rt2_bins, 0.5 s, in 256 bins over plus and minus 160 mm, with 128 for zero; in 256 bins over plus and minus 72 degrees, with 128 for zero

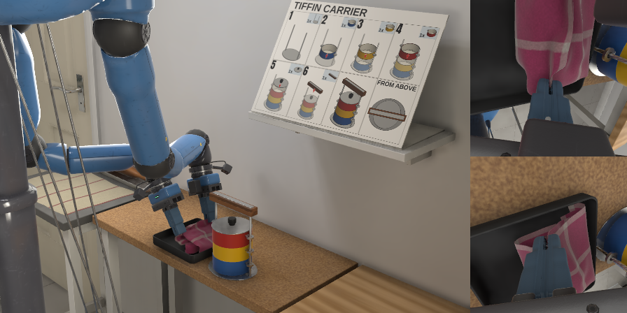R 457 -95 63, -14 -40 -91, -1 -92 40, 3. L 341 -89 63, 1 -52 -85, -6 -85 52, 2. Base. Camera -792 -1335 876, 69 64 -34, 68 -74 0

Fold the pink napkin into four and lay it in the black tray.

0 130 167 101 115 127 128 210 130 166 101 124 120 130 209 128 128 128
